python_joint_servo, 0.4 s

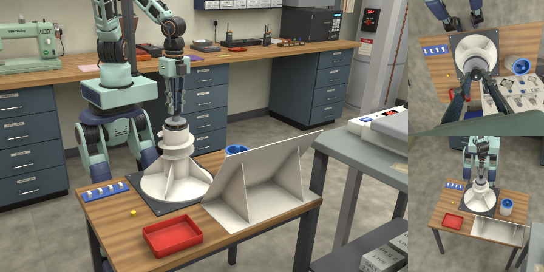R joints 46 22 60 121 -25 50 -152, 418 39 316, 1 0 -100, -1 100 0, 29. Torso joints 403. Base. Camera 1421 -655 737, -71 58 -40, 63 77 1
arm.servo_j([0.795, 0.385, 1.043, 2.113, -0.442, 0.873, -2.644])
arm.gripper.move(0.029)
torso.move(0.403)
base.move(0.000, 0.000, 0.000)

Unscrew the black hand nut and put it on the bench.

arm.servo_j([0.912, 0.499, 1.220, 2.116, -0.600, 0.928, -2.904])
arm.gripper.move(0.000)
